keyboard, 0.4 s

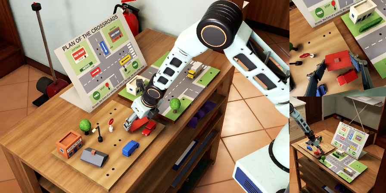R -49 944 929, -29 90 33, 75 0 66, 85. Camera 985, -1 66 75, 100 2 0

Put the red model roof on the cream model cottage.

> r4 x10
